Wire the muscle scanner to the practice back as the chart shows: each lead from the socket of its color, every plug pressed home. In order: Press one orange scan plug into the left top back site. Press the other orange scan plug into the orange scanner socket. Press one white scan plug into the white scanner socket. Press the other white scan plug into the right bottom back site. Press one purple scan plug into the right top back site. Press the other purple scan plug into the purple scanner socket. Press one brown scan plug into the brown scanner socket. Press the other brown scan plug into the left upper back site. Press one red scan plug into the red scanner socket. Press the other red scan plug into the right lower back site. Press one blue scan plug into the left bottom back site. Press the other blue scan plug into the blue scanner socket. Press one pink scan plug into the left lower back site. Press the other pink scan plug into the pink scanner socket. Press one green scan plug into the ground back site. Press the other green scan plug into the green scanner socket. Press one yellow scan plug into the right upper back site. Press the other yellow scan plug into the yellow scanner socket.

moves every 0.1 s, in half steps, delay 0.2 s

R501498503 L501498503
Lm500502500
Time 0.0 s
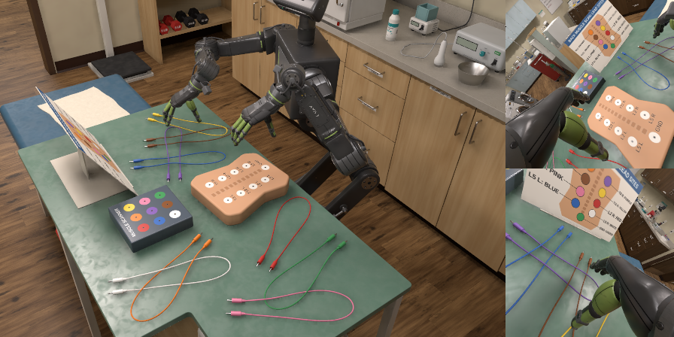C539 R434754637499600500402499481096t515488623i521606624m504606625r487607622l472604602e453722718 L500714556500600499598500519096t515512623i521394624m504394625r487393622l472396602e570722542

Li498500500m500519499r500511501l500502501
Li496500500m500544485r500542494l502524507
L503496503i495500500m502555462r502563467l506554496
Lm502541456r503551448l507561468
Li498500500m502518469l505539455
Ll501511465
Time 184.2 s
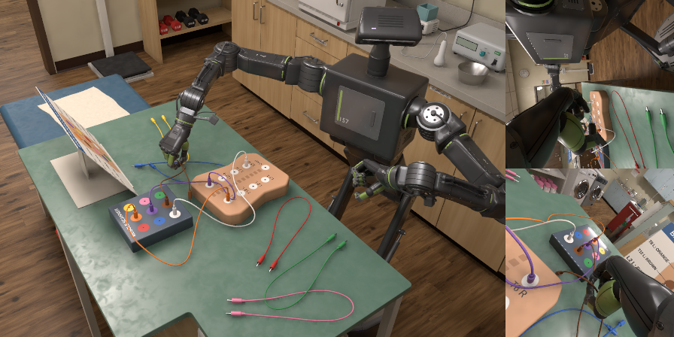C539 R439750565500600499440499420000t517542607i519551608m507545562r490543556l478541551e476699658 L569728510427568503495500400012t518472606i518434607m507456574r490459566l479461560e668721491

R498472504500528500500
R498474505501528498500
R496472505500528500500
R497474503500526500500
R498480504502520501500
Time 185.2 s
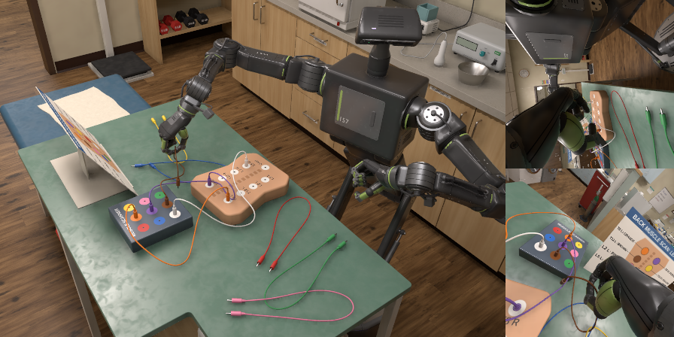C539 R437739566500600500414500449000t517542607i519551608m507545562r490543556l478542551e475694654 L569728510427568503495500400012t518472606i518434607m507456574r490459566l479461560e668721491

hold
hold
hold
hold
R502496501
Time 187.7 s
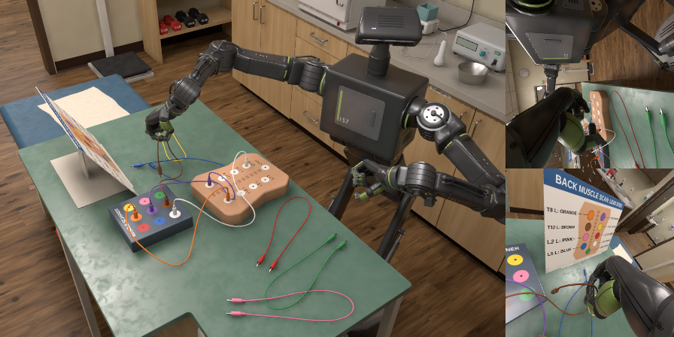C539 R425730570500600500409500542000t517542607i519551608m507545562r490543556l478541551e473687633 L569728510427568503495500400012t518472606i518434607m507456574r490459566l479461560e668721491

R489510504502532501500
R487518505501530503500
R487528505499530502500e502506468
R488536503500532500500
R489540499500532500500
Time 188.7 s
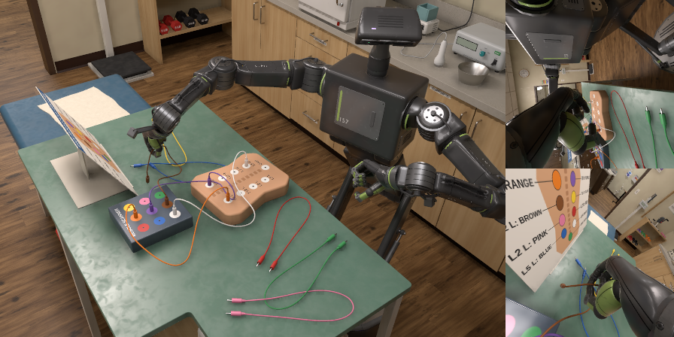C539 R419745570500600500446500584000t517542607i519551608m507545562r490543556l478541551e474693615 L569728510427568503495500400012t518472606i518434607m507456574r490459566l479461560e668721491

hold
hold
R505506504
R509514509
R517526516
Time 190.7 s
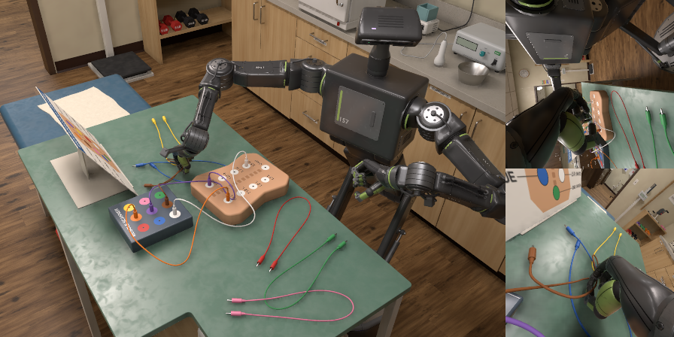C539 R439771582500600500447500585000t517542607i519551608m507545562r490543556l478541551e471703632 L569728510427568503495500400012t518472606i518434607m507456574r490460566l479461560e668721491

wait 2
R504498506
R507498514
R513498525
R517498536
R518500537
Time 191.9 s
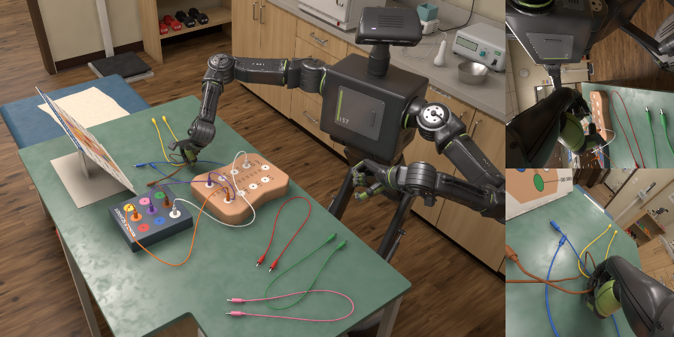C539 R443771593500600500447500585000t517542607i519551608m507545562r490543556l478541551e472703643 L569728510427568503495500400012t518472606i518434607m507456574r490459566l479461560e668721491

R502498501
hold
hold
hold
hold
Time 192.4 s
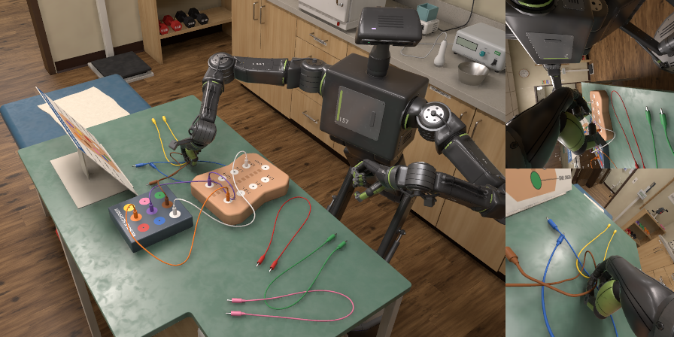C539 R444771594500600500447500585000t517542607i519551608m507545562r490543556l478541551e472703644 L569728510427568503495500400012t518472606i518434607m507456574r490459566l479461560e668721491

hold
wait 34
Rt503514491i503487491
Rt502506497i501495495m500499503r500499502l500500501
Rt500491500i499511499m500499507r500499504l501498505
Rt499480501i498519500m500498508r500498508
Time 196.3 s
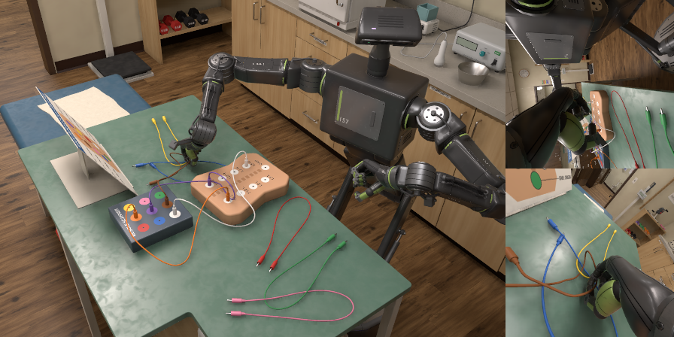C539 R444771594500600500447500585000t517542607i519551608m507545562r490543556l478541551e472703644 L569728510427568503495500400012t518472606i518434607m507456574r490459566l479461560e668721491

Rt499478501i497522501m500499508l501498506
Rm499500506
Rt500493500r500500502l500500502
Rt500497499r500500502l500500502
Rl500500501
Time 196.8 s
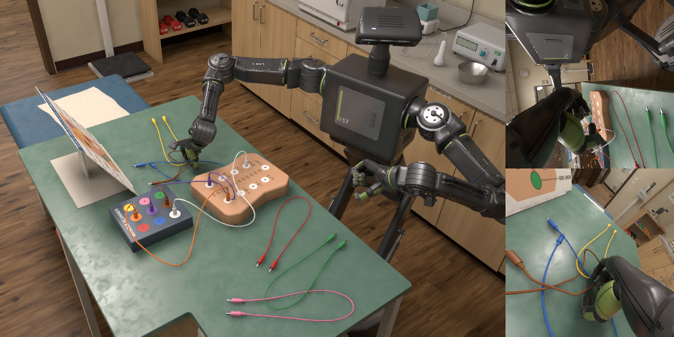C539 R444771594500600500447500585022t516521607i516573608m506543573r490540564l479539558e472703644 L569728510427568503495500400012t518472606i518434607m507456574r490459566l479461560e668721491

hold
hold
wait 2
R502494501
R502488501
R501480503
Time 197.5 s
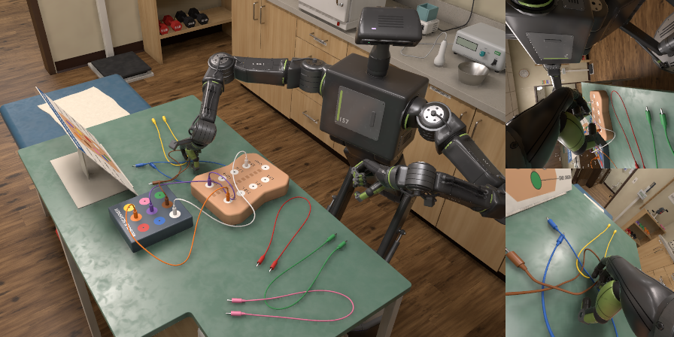C539 R444771594500600500447500585026t516518607i516575608m506544574r490540566l478539560e472703644 L569728510427568503495500400012t518472606i518434607m507456574r490459566l479461560e668721491

R501474503
R502470501
R502470501
R502480501
R502492501
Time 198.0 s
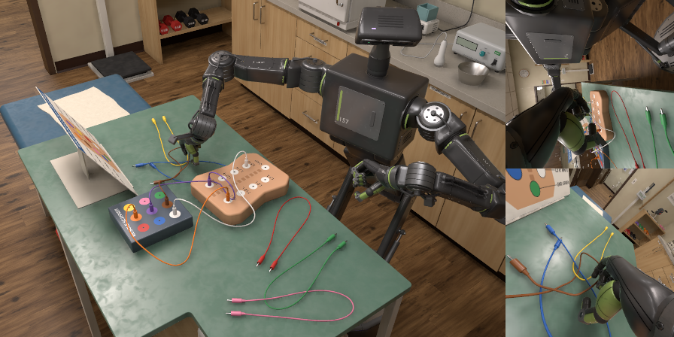C539 R444765594500600500447500585026t516518607i516575608m506544574r490540566l478539560e472702645 L569728510427568503495500400012t518472606i518434607m507456574r490459566l479461560e668721491

hold
hold
hold
hold
hold
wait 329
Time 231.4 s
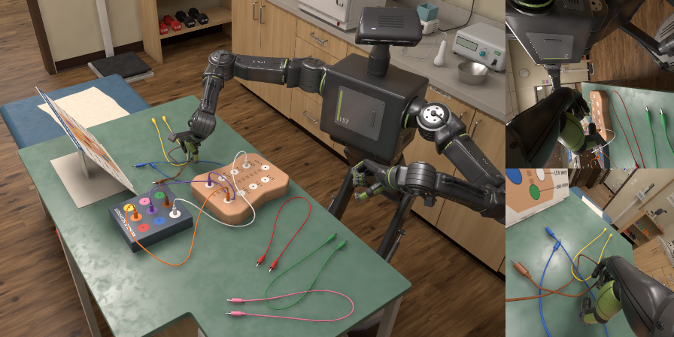C539 R444764594500600500447500585026t516518607i516575608m506544574r490540566l478539560e472701645 L569728510427568503495500400012t518472606i518434607m507456574r490459566l479461560e668721491

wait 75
R502494501t500501500i500498500e500492496
R497474497498502504500t501511500i501489500
R493448490497504507500t500504500i500496499m500500499r500500499
R490422484493506510500t501502500i501496500m501500500r501500500
R485404475491508516500t500502500i500498499e501462487
R476404465488510521500t500502499i501492498m500500498r500500499l500500498e502446472
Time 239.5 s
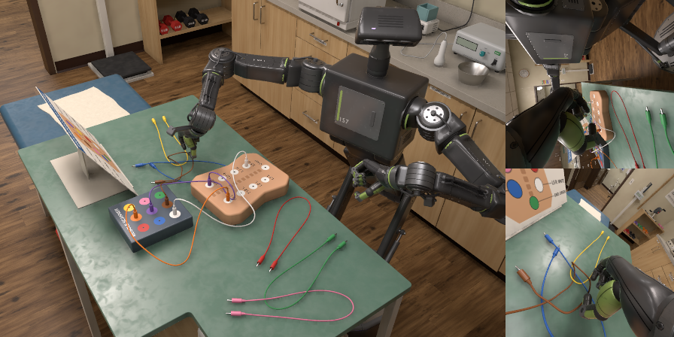C539 R442756592496600498449500586017t517524607i517569608m506544574r490540566l478539560e472699645 L569728510427568503495500400012t518472606i518434607m507456574r490459566l479461560e668721491

R469420453489512524500t500501500i500496500m499500500r499500500l501500500e501454459
R460472442489514524500t501503500e498482446
R456528438488514525500t500504499i500498500m500500501e495508434
R464570449488512525500t501509497i502492497m501500497r500500497l500501498
R476592465489510524500t500501499i500499499m500500501r501500500l500501500
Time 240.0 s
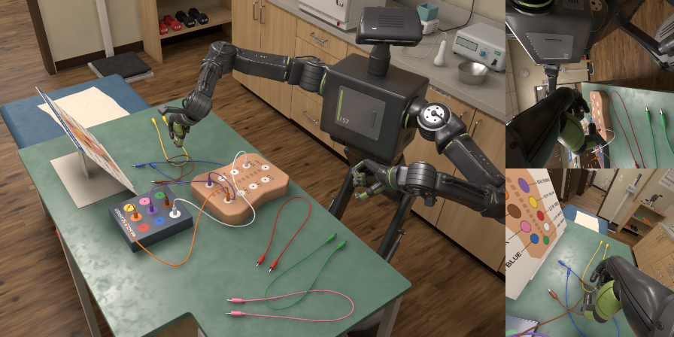C539 R433740579476596489459500591012t517527607i518564608m506543574r490540566l479539559e473689636 L570728510427568503495500400012t518472606i518434607m507456574r490459566l479461560e668721491

R485594480492508518500t500499501i499503501r500500501l500500501
R491584487493506515500r500500502
R497566492496504509500e501526474
R499548497
R500524500499500502500
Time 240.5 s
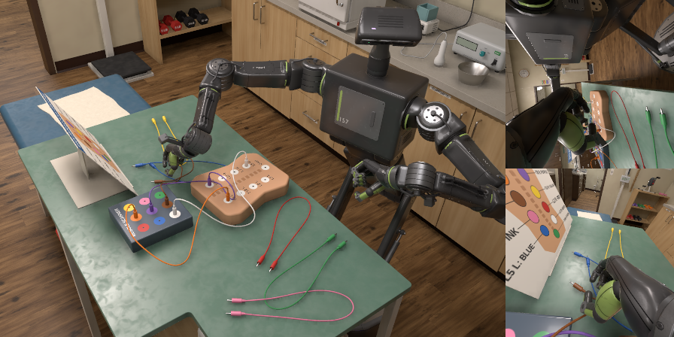C539 R426763571458590485467500594009t517529606i518564608m506543575r490540566l479539560e472699625 L569728510427568503495500400012t518472606i518434607m507456574r490459566l479461560e668721491

hold
hold
hold
R499506502500512500500
R499514502500524500500
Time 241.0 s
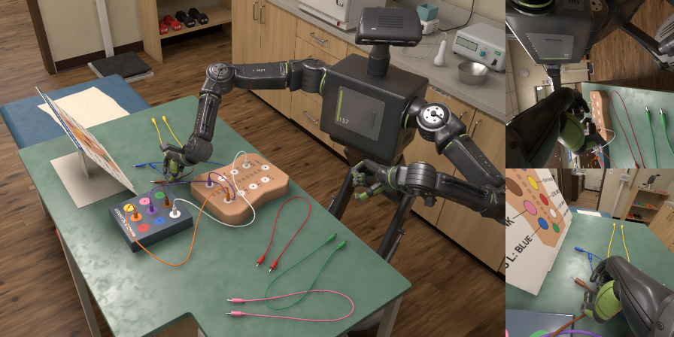C539 R426768570457589485467500594009t517529606i518564608m506543575r490540566l479539560e472702622 L569728510427568503495500400012t518472606i518434607m507456574r490459566l479461560e668721491

R497518501500526500500
R497518503500524500500
R498518510500514500500
R500518515e500522504
R500518515500502500500e500526509
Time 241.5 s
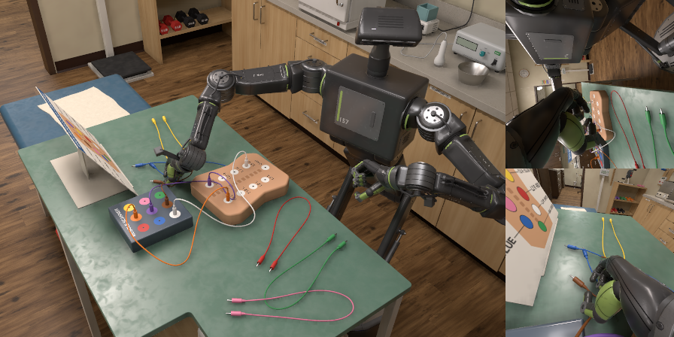C539 R425772571455589494486500599009t517529606i518564608m506543575r490540566l479539560e473705616 L569728510427568503495500400012t518472606i518434607m507456574r490459566l479461560e668721491

R500516509e502520505
R500512504
R501510503
R501512503
hold
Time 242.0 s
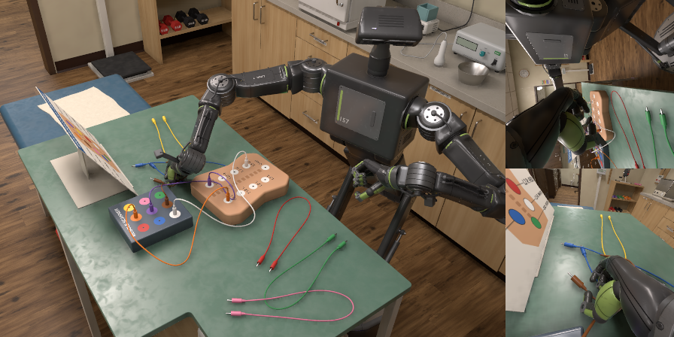C539 R425776573455589494488500599009t518530606i518564607m506543575r490540566l479539560e473710617 L570728510427568503495500400012t518472606i518434607m507456574r490459566l479461560e668721491

Rt500500501
Ri500501501
Rt499499502
Rt499499502i499501502
R499510502i499501502
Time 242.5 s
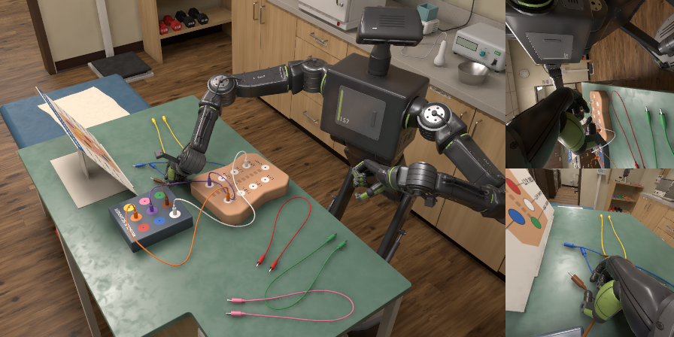C539 R425776573455589495488500599009t518530605i518564607m506543575r490540566l479539560e473710617 L570728510427568503495500400012t518472606i518434607m507456574r490459566l479461560e668721491

hold
R499510502501498494500
R499506502502498481500t498498502i499501502
R499506502502500477500
R502506501500500485500
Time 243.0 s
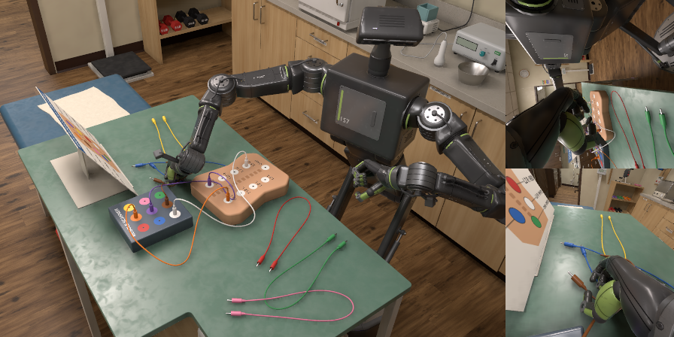C539 R425776573458591495487500599008t518530606i518564607m506543575r490540566l479539560e473710617 L570728510427568503495500400012t518472606i518434607m507456574r490459566l479461560e668721491

hold
hold
hold
Rt500504500i501495500
hold
Rt500504500i501495500
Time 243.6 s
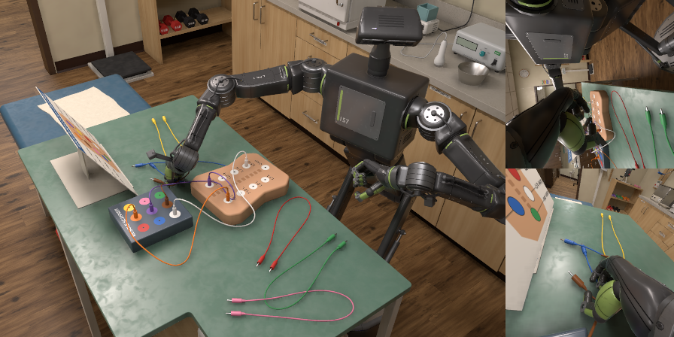C539 R425776573466594496488500599009t518530607i518564608m506543575r490540566l479539560e473710616 L569728510427568503495500400012t518472606i518434607m507456574r490459566l479461560e668721491

Ri500495500
Rt499502500i500495500
Rt499499500i500495500
Rt499496500i500495500
hold
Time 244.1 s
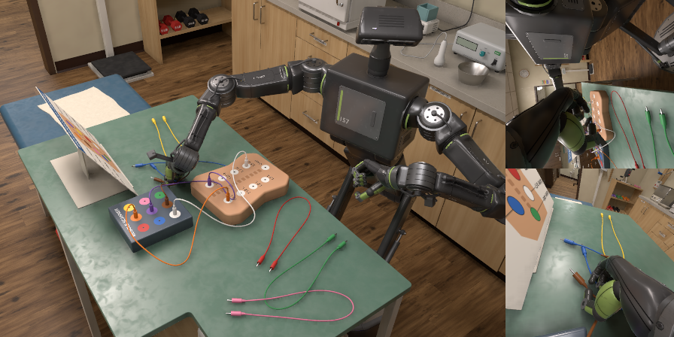C539 R425776573466594496488500599001t518534606i519558608m506543575r490540566l479539560e473710616 L570728510427568503495500400012t518472606i518434607m507456574r490459566l479461560e668721491

Ri501496500
Ri501496500
Rt500499501i500496500
Ri500496500
Ri500496500
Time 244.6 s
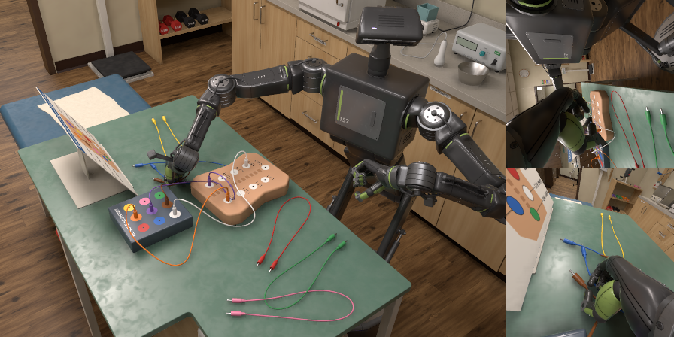C539 R425776573466594496488500599001t518532605i519553607m506543574r490540566l479539560e473710616 L570728510427568503495500400012t518472606i518434607m507456574r490459566l479461560e668721491

Ri500499500
Rt500504499i501497498m500500499r500500499l500500499
Rt501509497i502492495m500500497r500500497l500500497
Rt501513495i502489493l501500497
Rt501512495i502489493m500500497r500500497
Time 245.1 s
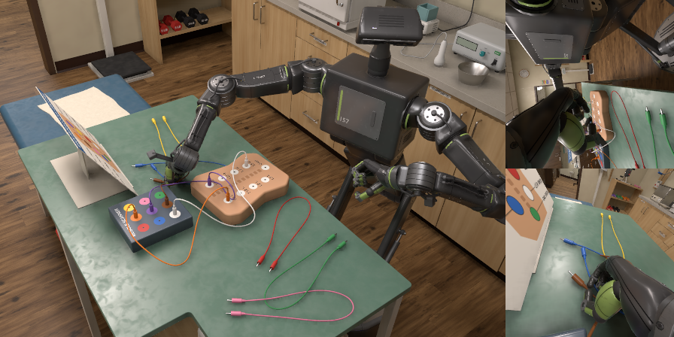C539 R425776573466594496488500599000t518533605i520550607m506543574r490540566l479539560e473710616 L570728510427568503495500400012t518472606i518434607m507456574r490459566l479461560e668721491

R501500503t501513494m500500497r500500497l501501497
R499492502i502488492m500500497
R499480502m500500497r500500497
R501470503t501512494m500500497r500500497l500500498
R501464503t501509496i502492494m500500497l500500498
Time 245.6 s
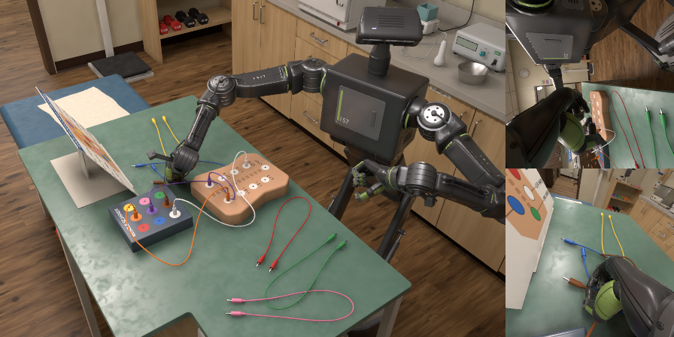C539 R425776573467594496487500599000t518536606i520548607m506543569r490540561l479540555e473710616 L569728510427568503495500400012t518472606i518434607m507456574r490459566l479461560e668721491

R502460501t500507497i501494495m500500497r500501497l500500498
R502466501m500500497l500501498
R501482503m500501498
Rm500501498r500501499
Rm500501499l500501499
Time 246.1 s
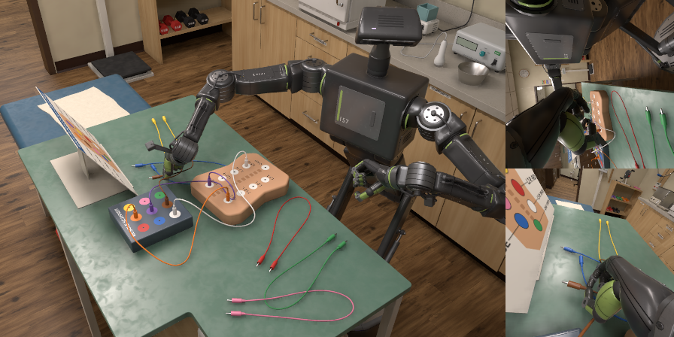C539 R425767573467594495487500599000t518536606i520548608m506543565r490541557l479540552e472706618 L569728510427568503495500400012t518472606i518434607m507456574r490459566l479461560e668721491

R502498501m500501499r499501499
Rr499502499
R502486501500498500500
R504462500501492498500
R509440500501480492500
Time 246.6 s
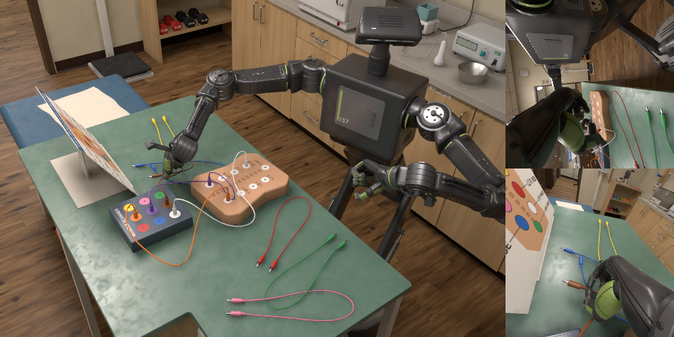C539 R425767573467594495487500599000t518536606i520549608m506545563r490542556l478542551e472706618 L569728510427568503495500400012t518472606i518434607m507456574r490459566l479461560e668721491

R514428498505466485500
R517428497506456481500i501493495e498456523
R516434494507450479500t501509496i502491494
R519442493510450478500t501510495i502490493
R525452489513450482500t501512494i502489492
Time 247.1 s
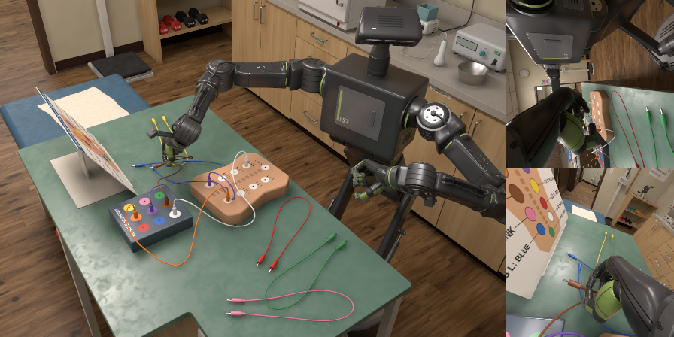C539 R428752572478597492464500593000t518536606i520549608m506545563r490543556l478542551e472698624 L569728510427568503495500400012t518472606i518434607m507456574r490459566l479461560e668721491

R532460488515450482500t501511494i502490492
R537468486515452482500t501507497i502493495
R539474482516452485500
R539480482518450489500e503480493
R541482483520450489500e505474494
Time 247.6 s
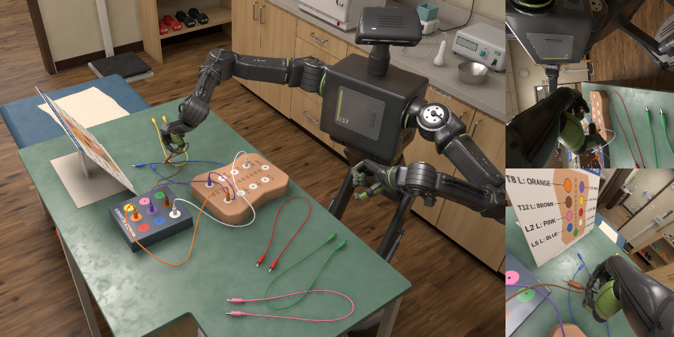C539 R436739569499600499425500566000t518536607i520549608m506545562r490543556l478542551e472691628 L569728510427568503495500400012t518472606i518434607m507456574r490459566l479461560e668721491

R541486483520452489500e507470490
R541490483519452491500e506476487
R541492483520452494500e504484491
R541494481521450497500e504488486
R540496481522450499500e505488485
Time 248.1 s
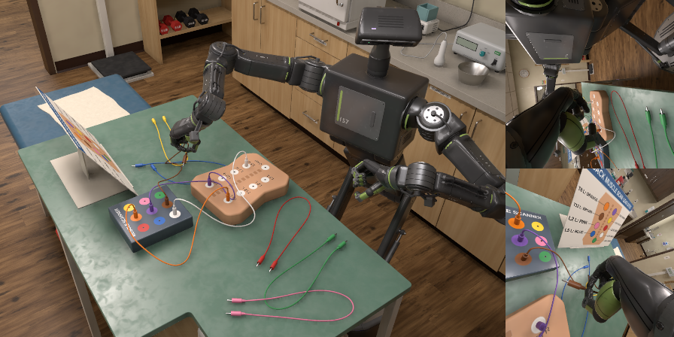C539 R447735565505598519403500525000t518536607i519549608m506545562r490543556l478542551e473685626 L569728510427568503495500400012t518472606i518434607m507456574r490459566l479461560e668721491

R541496483522452501500
R541496481521452503500
R541498481520452505500
R543498482521452507500
R545498483520450509500
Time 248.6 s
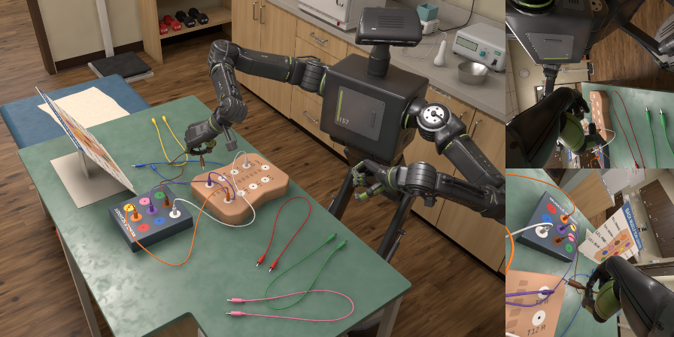C539 R457734560491592539403500477000t518536607i519549608m506545562r490543556l478542551e475682622 L569728510427568503495500400012t518472606i518434607m507456574r490459566l479461560e668721491

R546500481517450510500e507484484
R547502480517452512500
R549502480516452514500
R551504479515452516500
R556506479514452517500
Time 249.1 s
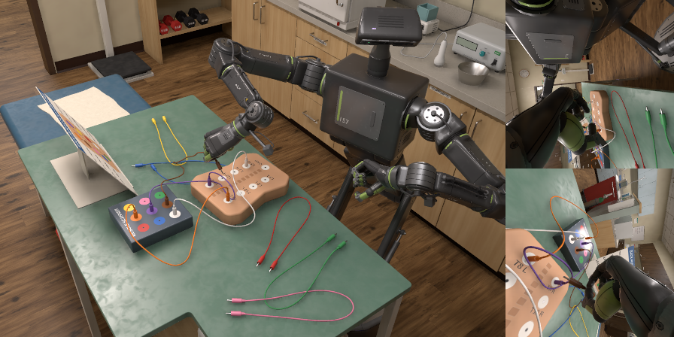C539 R469734554462581545424500435000t518536607i519549608m506545562r490543556l478542551e476678618 L569728510427568503495500400012t518472606i518434607m507456574r490459566l479461560e668721491

R556514477511452518500
R551528479508456517500e509500467
R537540486505466513500e508506468
R518544495503480508500e498524479
R506536501501492503500e494532489
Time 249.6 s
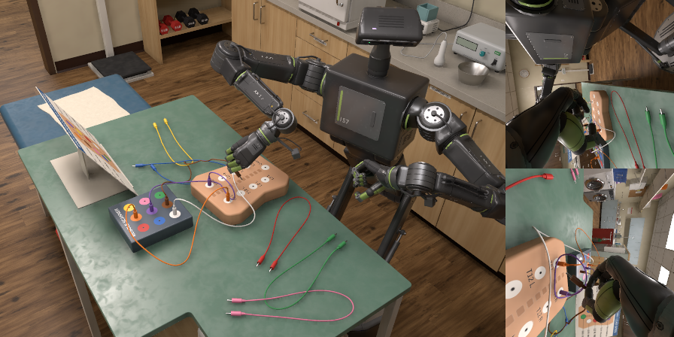C539 R482738547432567530460500408000t518536607i519549608m506545562r490543556l478542551e479677610 L570728510427568503495500400012t518472606i518434607m507456574r490459566l479461560e668721491

R501518503e495520498
hold
R500498504500500500500
hold
hold
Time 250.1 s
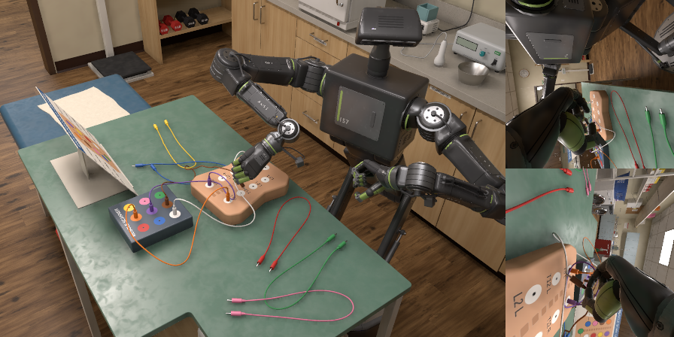C539 R485745545427564524469500405000t518536607i519549608m506545562r490543556l478542551e478682606 L569728510427568503495500400012t518472606i518434607m507456574r490459566l479461560e668721491

hold
R499498502
R498498504502500505500
R499502506507500519500
R500506509509500528500
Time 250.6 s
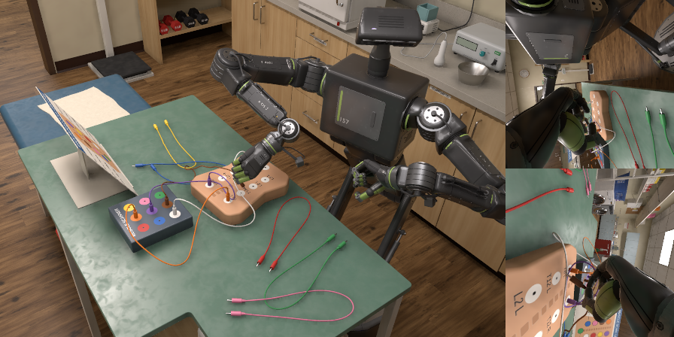C539 R485745545427563524469500405000t518536607i519549608m506545562r490543556l478542551e478682606 L570728510427568503495500400012t518472606i518434607m507456574r490459566l479461560e668721491

R500508509510500531500
R501504507508500526500
hold
R500500504
hold
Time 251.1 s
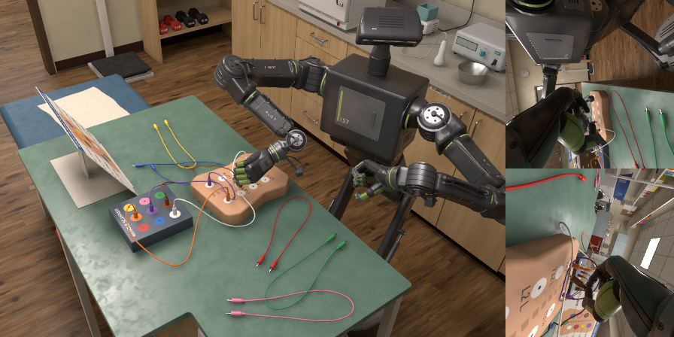C539 R484746547415544528469500405000t518536607i519549608m506545562r490543556l478542551e482683597 L570728510427568503495500400012t518472606i518434607m507456574r490459566l479461560e668721491

R498498504
hold
hold
hold
R499502502501500507500
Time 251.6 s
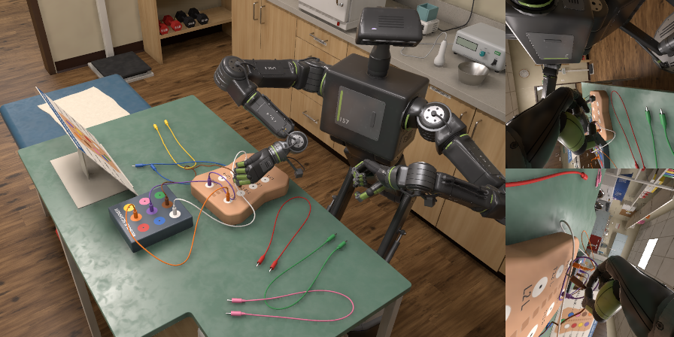C539 R484746547414543528469500405000t518536607i519549608m506545562r490543556l478542551e482684596 L570728510427568503495500400012t518472606i518434607m507456574r490459566l479461560e668721491

R499508502503500512500
R499510502503500508500
R498506504
R498506504
R498506504
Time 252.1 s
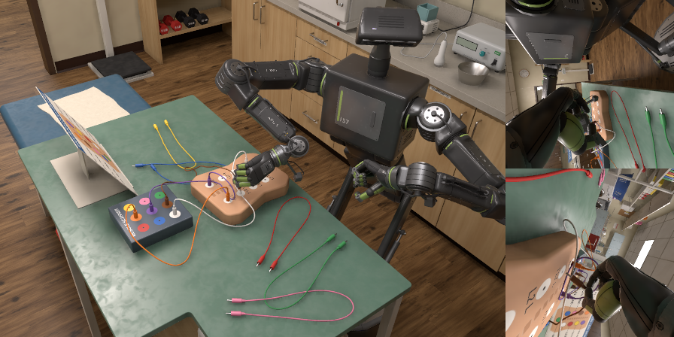C539 R484748547412537529469500405000t518536607i519549608m506545562r490543556l478542551e483685593 L570728510427568503495500400012t518472606i518434607m507456574r490459566l479461560e668721491

R501506503
R504506502
R507502499
R511500496
R511500494t501508496i502492494
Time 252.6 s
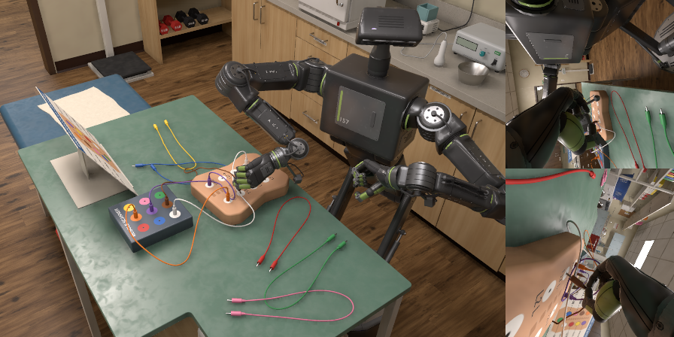C539 R484750547412537529469500405000t518536607i519549608m506545562r490543556l478542551e483687593 L570728510427568503495500400012t518472606i518434607m507456574r490459566l479461560e668721491

R513502495t501510495i502491493
R513502495t501511494i503490492
R511502496t501512493i503488491e508498486
R505502498497500488500t501513493i503487490
R501502503492500474500t501514492i503487489
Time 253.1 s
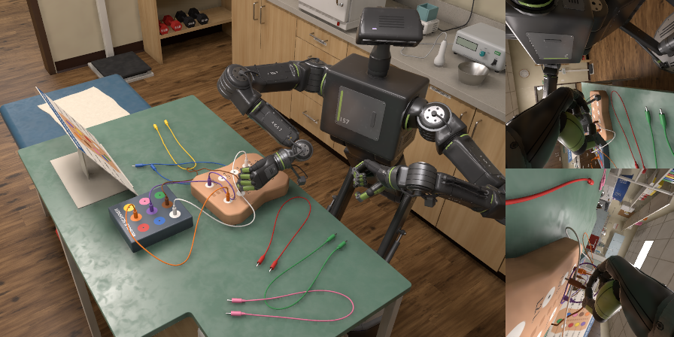C539 R487749545412537529469500405000t518536607i519549608m506545562r490543556l478542551e485688589 L570728510427568503495500400012t518472606i518434607m507456574r490459566l479461560e668721491

R499500506489500471500t501512493i503488491
R498500505489500471500t501508496i502492494
R498502504490500469500t501507496
R499502502489500471500t501509495i502491493
R499502502493500481500t501510494i502490492
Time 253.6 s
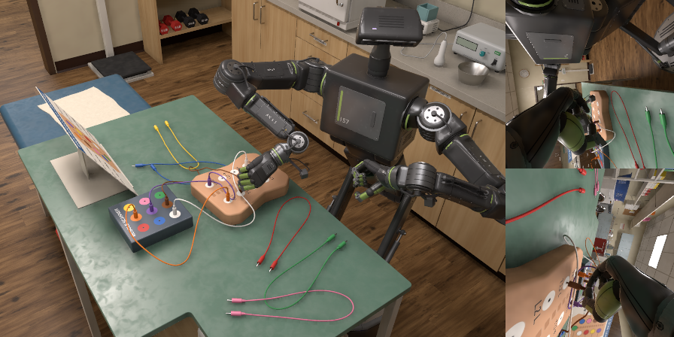C539 R488751544422556526469500405000t518536607i519549608m506545562r490543556l478542551e481687598 L569728510427568503495500400012t518472606i518434607m507456574r490459566l479461560e668721491

Rt501512494i503489492e495496511
Rt501513493i503488491
Rt501514492i503487489
Rt502516491i504485488
R500508504t502520488i504482485
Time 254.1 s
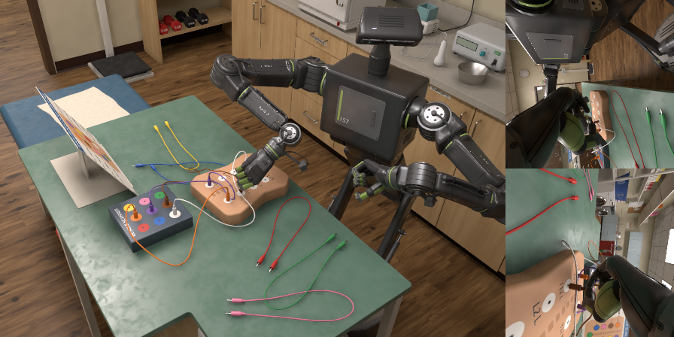C539 R488751544430568523469500405000t518536606i519549608m506545562r490543556l478542551e478686604 L570728510427568503495500400012t518472606i518434607m507456574r490459566l479461560e668721491

R500514504t503520487i505482484
R500516504
R498518504
hold
hold
